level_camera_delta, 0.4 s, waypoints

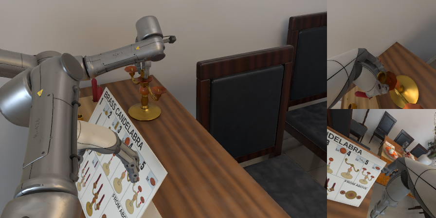R -115 518 572, 1 100 0, 97 -1 25, 104, tips 9 -10 133, 25 112 135, 7 113 135, -11 113 131. L -59 628 1260, 1 100 -1, 35 -1 -94, 31, tips 14 -25 134, 26 -72 135, 7 -73 135, -11 -43 71. Base. Camera 806, 1 53 85, 100 -2 0

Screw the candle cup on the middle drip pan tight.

R499500500 L500499500501505501480t501489498i499505499m500505499r500500498 B500500500
